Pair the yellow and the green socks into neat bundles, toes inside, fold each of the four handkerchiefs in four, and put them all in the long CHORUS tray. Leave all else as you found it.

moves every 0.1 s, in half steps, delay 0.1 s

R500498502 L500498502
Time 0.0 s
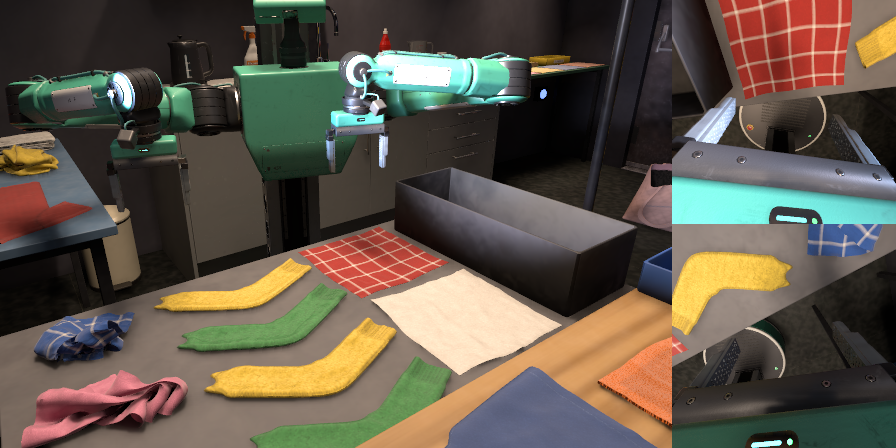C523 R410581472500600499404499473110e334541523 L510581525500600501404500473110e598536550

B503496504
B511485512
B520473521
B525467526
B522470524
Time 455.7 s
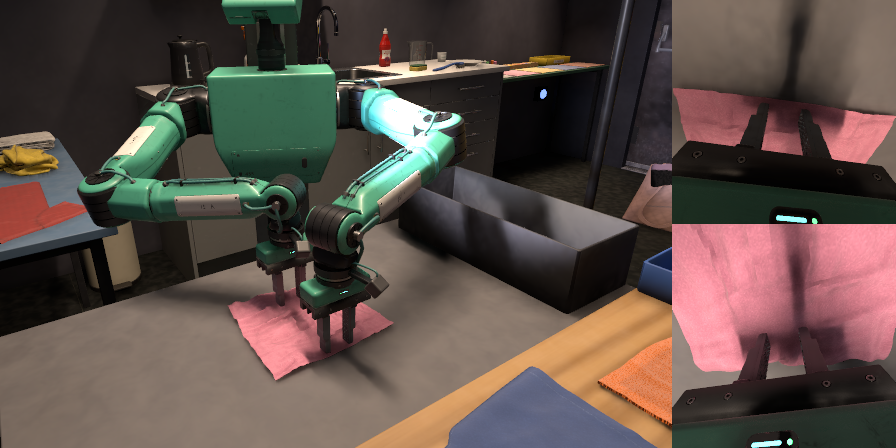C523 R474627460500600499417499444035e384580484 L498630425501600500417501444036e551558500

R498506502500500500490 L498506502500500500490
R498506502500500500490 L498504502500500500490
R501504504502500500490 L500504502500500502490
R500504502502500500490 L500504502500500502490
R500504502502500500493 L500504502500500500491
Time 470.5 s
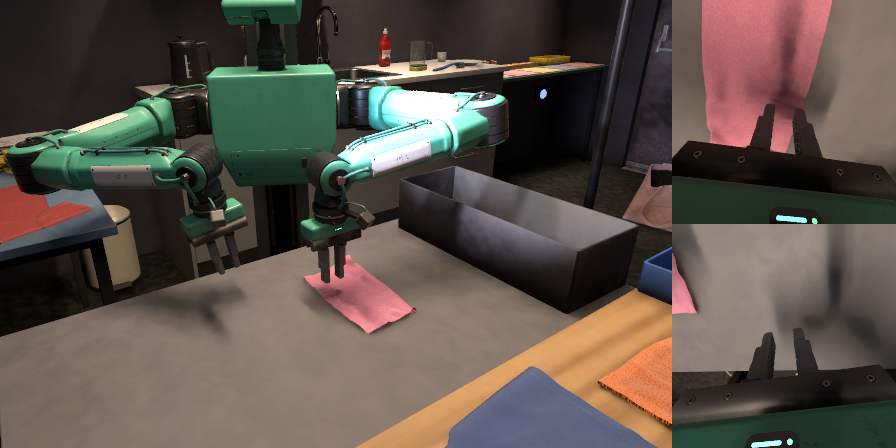C523 R443613467513599509418515445022e348565492 L495621468501600500417501444022e575550512

hold
hold
R502498502
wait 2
R500500502
hold
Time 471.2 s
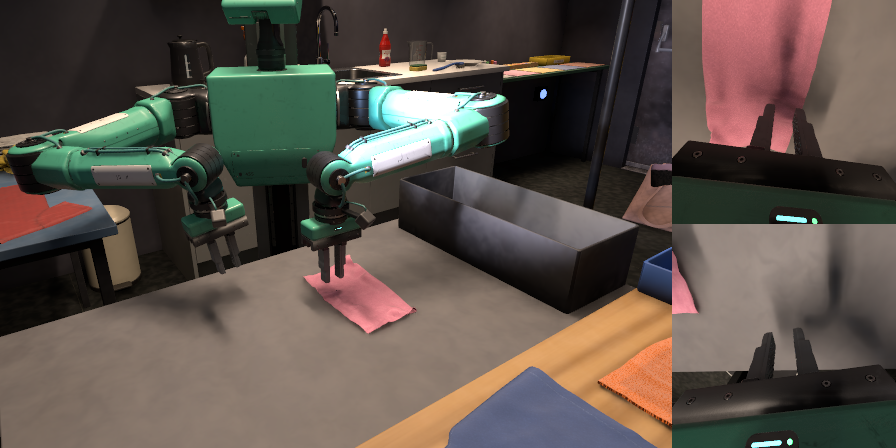C523 R443613467513599509418516445022e349565492 L496621468501600500417500444022e576550513

hold
L500500502500508500506
L498500502500516500500
L496500503500524500500
L496500503502530500500
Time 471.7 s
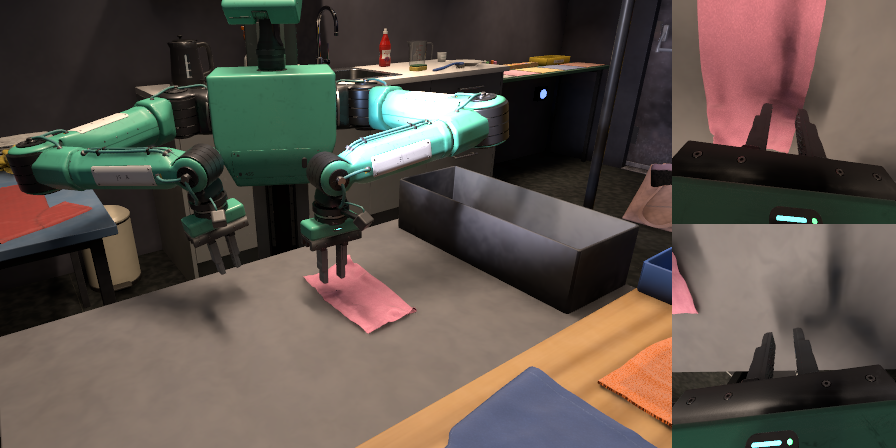C523 R444613467513599509418516445022e349566492 L495621468500600500413500451028e576551513

L496502503502532500500
L494502503502534500500
L494502503500534500500
L494500503500534500500
L494500503500534500500e493500495
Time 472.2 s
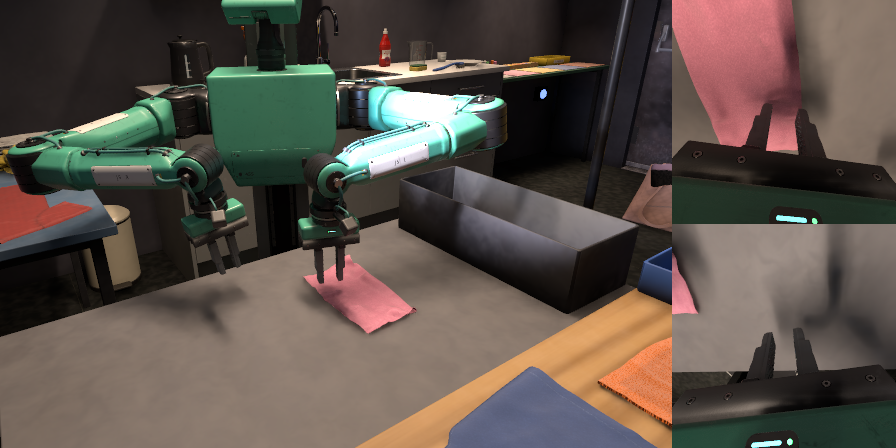C523 R443613467513599509418516445022e349566492 L494622468501600501402501478028e575552512

L494502503502534500500
L496502503502532500500
R500498502 L496502503502532500500
L496500503500534500500
L494500503500534500500
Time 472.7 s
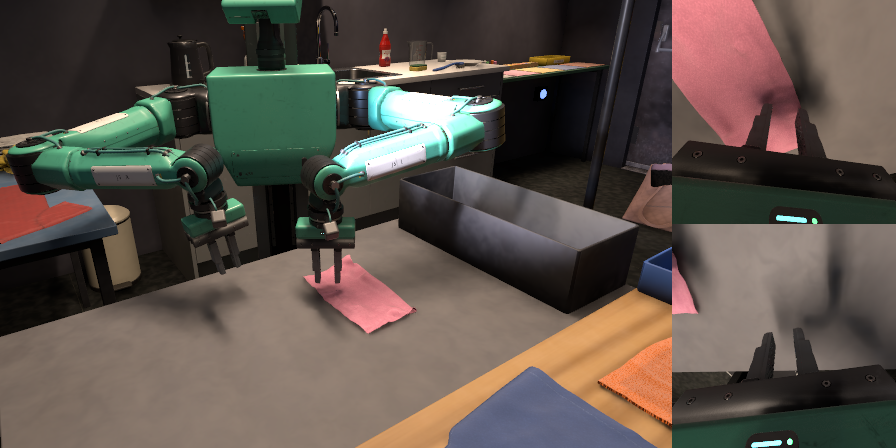C523 R444613467513599509418516445022e349565492 L493623468501600502400501508028e573552511

L494500503500534500500e493498495
L494502503502532500500
L494502503502532500500
L494502503500534500500
L496500503500534500500
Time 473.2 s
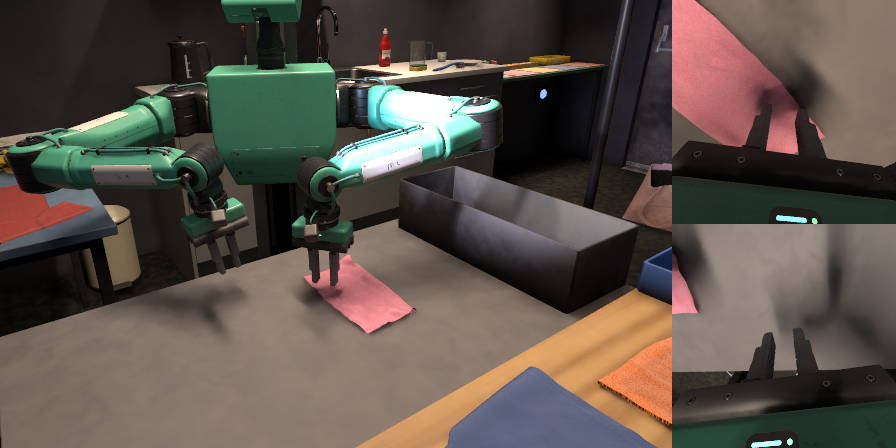C523 R444613467513599509418516445022e349565492 L492623469502600503407501537028e572552510

L496500503500534500500
L494502503502532500500
L494502503502532500500
L494502503500534500500e489498494
L496500503500534500500
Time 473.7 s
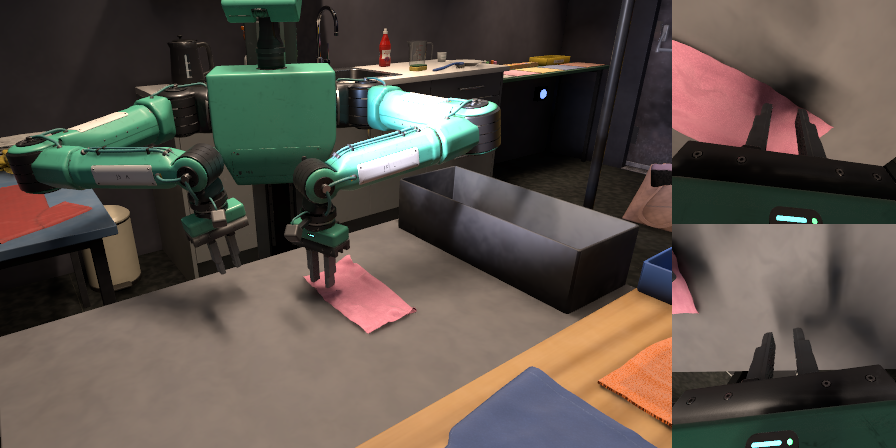C523 R444613467513599509418516445022e349565492 L490624469503600503425500566028e570553509

L496500503500530500500
L496498503500524500500
L496500503500520500500
L498500502500514500500
hold
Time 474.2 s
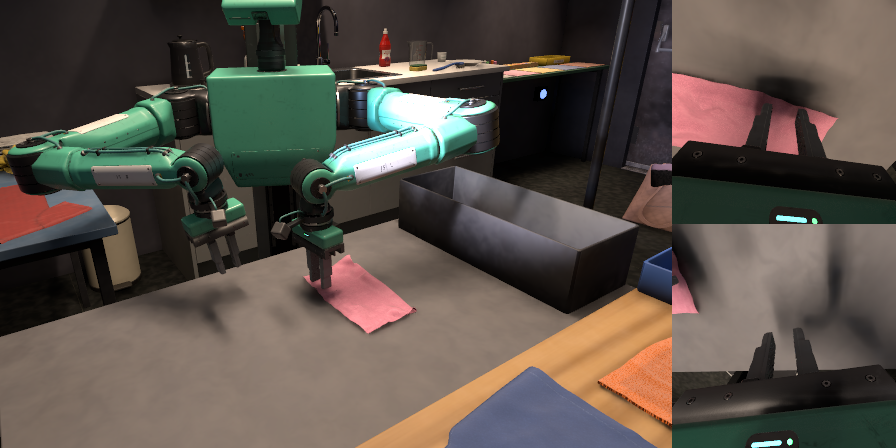C523 R444613467513599509418516445022e349566492 L489624469504600503440500580028e570553509

L500498502500502500500
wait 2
L500500502
L503508504498508500500
L507518505496514503500
L507524505498512502500
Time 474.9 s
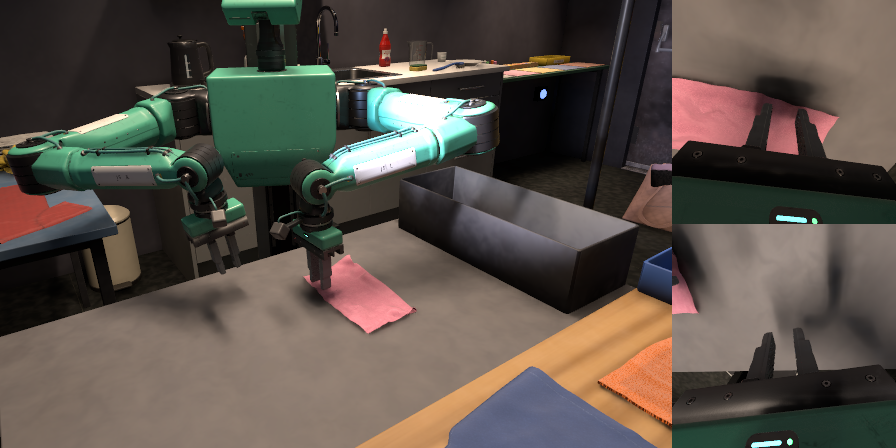C523 R443613467513599509418516445022e349566492 L490625469504600502443500582028e570553509

L505522503
L500518502
L500512502
L501510504
L500508502
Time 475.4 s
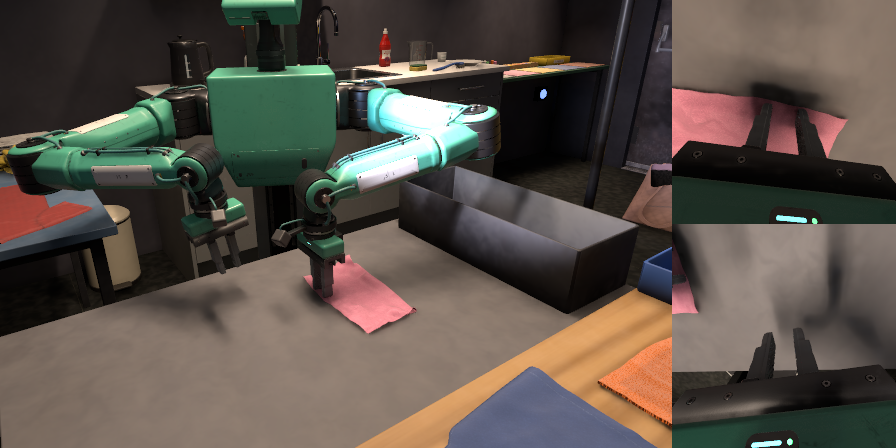C523 R444613467513599509418516445022e349566492 L490630470503600501447500585028e571556509

L500506502
L500504502
hold
L500502502
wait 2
L500502502500500500490
L500502502500500500490
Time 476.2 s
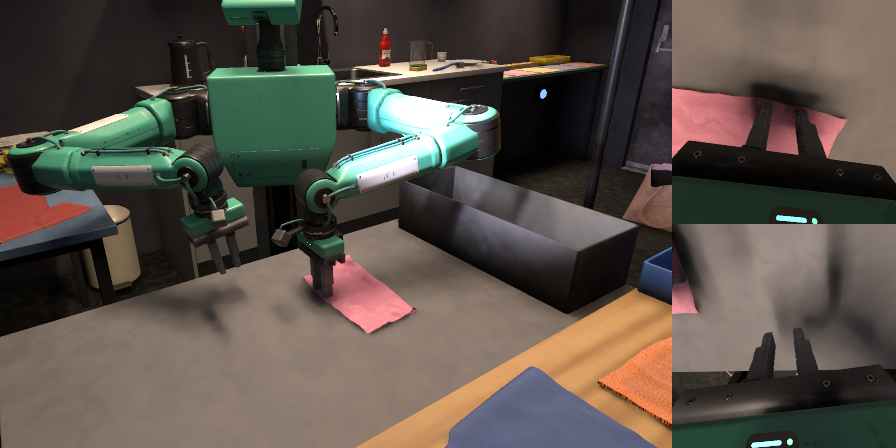C523 R444613467513599509418516445022e349566492 L490630470503600502447500585027e571556509

L501504504500500500491
L501504504500500500491
L500502502500500500491
hold
L500504502
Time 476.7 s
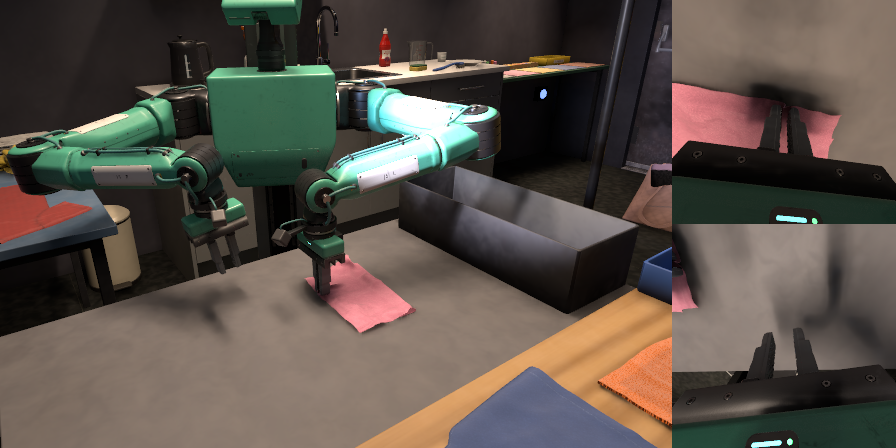C523 R444613467513599509418516445022e349566492 L490630470502600501447500585007e571556509

L500504502500500500495
L500502502
hold
hold
L500504502
hold
hold
L500502502
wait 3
L503492504498498502500
L505478503495498507500
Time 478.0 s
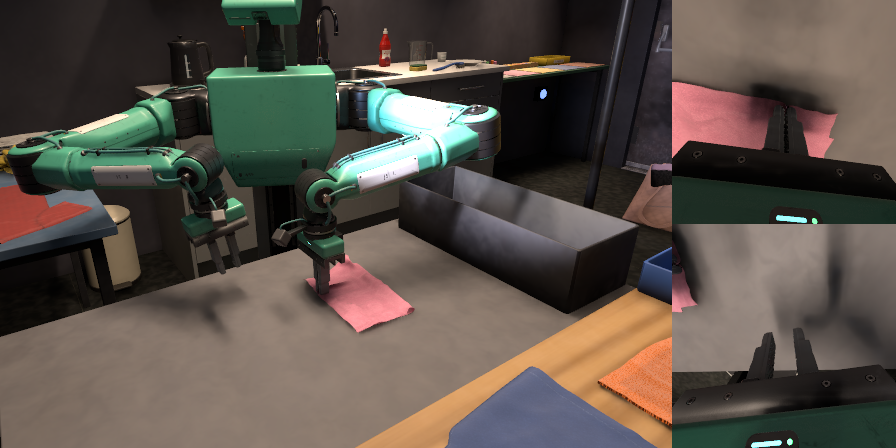C523 R444613467513599509418516445022e349566492 L490630470502600501447500585002e571556509

L509460505492500512500
L512450508491500516500
L516448511491500518500
L521452513491500518500e552486542
L527456516491500516500
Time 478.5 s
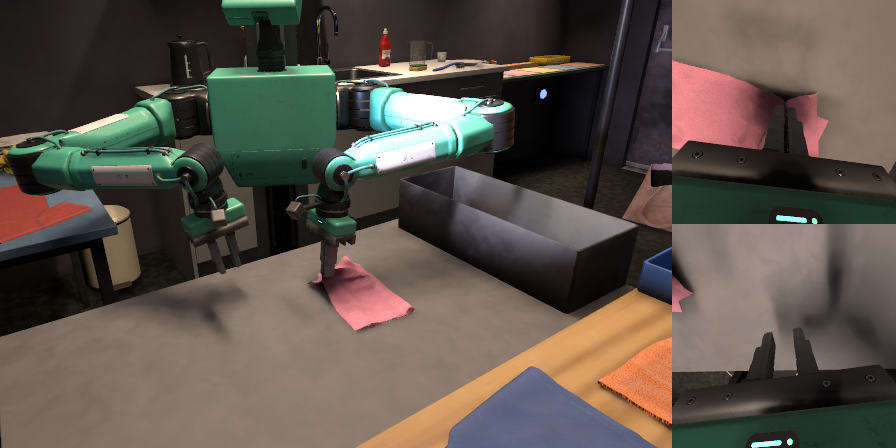C523 R444613467513599509418516445022e349566492 L493619471490599494447500585002e580554516

L529458517493500516500
L534466518495502515500
L536468518495502515500
L540474521495500515500
L543480523495500515500
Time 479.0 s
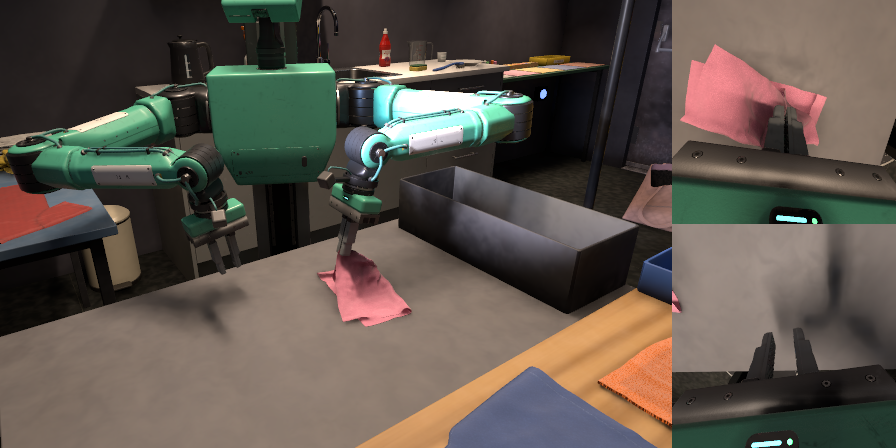C523 R444613467513599509418516445022e349565492 L503609476475596488448497585002e596553531

L543486523495502517500
L545490523497502517500
L547492522497502515500
L546494520496502513500
L540496521496502513500
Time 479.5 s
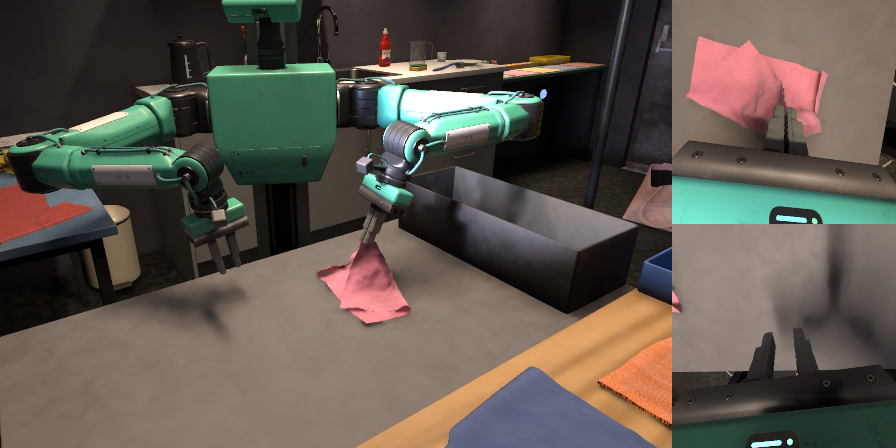C523 R444613467513599509418516445022e349565492 L515607481461591485450493586002e607556549

L534496518498502511500
L527498514499502508500
L518498509
L509498505498500502500
hold
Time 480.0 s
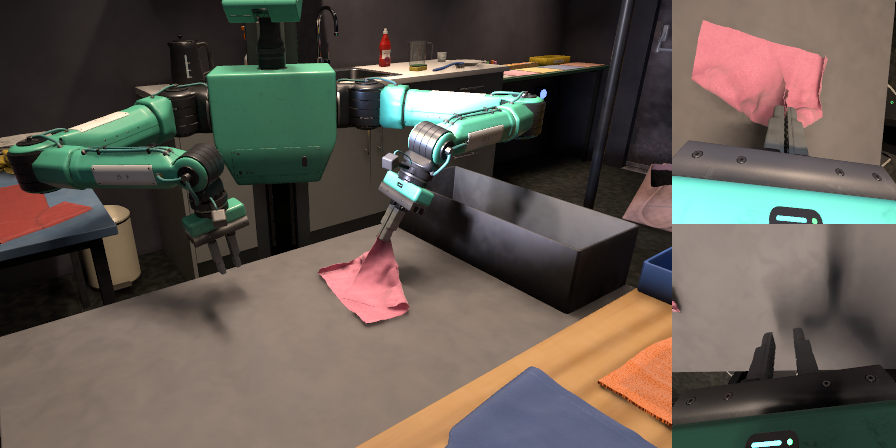C523 R444613467513599509418516445022e349565492 L521607484455588484451491587002e611558558

L500498502500500500500
hold
R500498502500500500478
R507498503500494500500
R517498503498486500500
R529500503494476501500 L498498500
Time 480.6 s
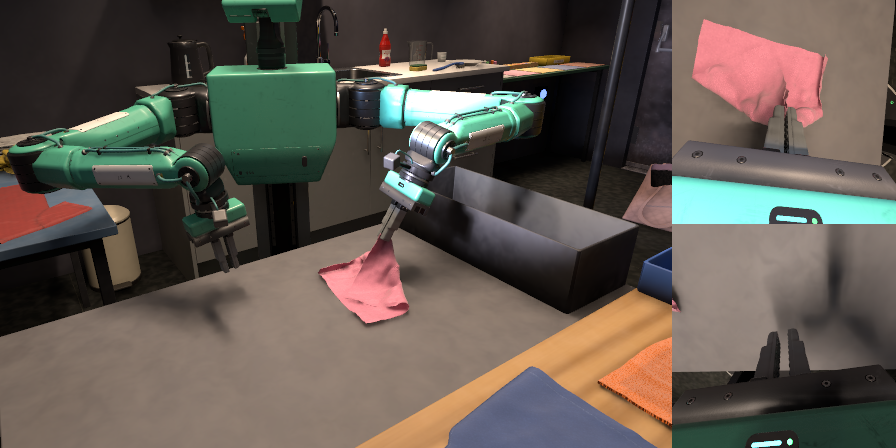C523 R444613467513599509419516443000e349565492 L521607484455588484451491587002e612558559

R535500504494470501500
R538498506494468501500
R538498506494468501500
R538500506494468501500
R538500506494468501500
